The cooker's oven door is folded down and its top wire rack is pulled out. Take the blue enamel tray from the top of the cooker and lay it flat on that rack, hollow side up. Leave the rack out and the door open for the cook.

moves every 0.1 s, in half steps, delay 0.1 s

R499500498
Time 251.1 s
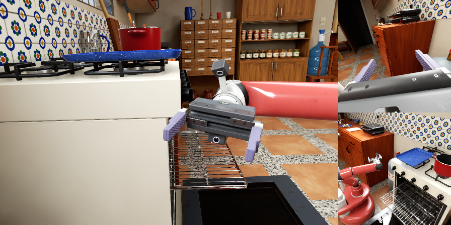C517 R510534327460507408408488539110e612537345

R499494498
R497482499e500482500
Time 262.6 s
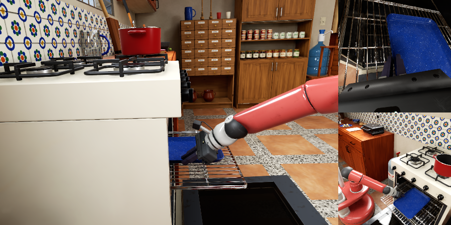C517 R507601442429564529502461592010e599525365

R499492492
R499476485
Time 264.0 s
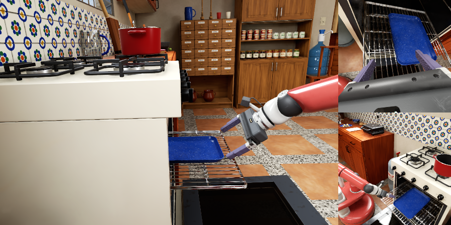C517 R541580431429564530503461592110e614514337

R500498500
hold
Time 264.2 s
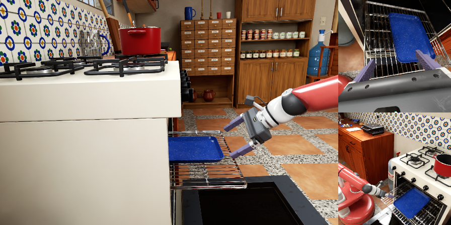C517 R544579431429564530503461592110e615514336

hold
hold
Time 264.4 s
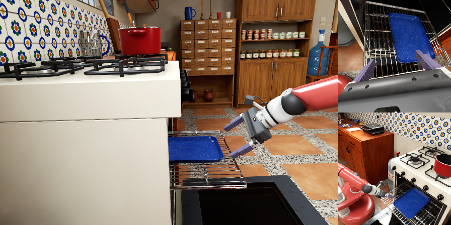C517 R544579431429564529503461592110e615514336

hold
R496500499
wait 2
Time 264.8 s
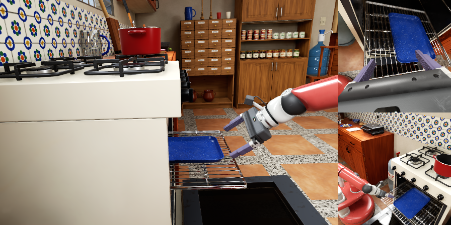C517 R544579431429564529503461592110e614514336

hold
hold
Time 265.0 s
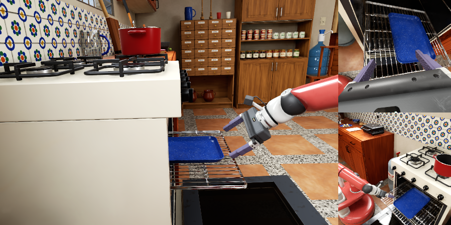C517 R544579431429564529503461592110e614514336

hold
hold
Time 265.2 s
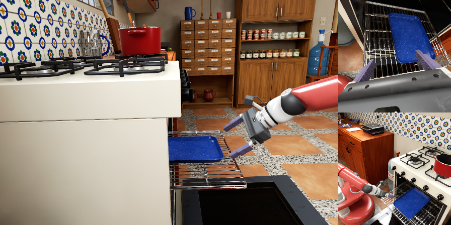C517 R544579431429564529503461592110e614514336

hold
hold
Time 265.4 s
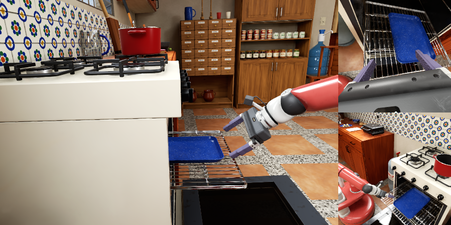C517 R544579431429564529503461592110e614514336

hold
hold
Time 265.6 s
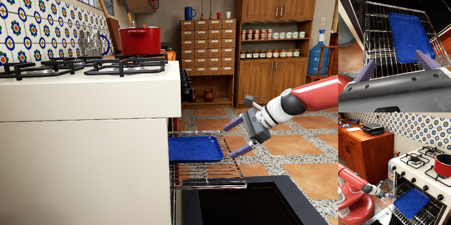C517 R544579431429564529503461592110e614514336

done
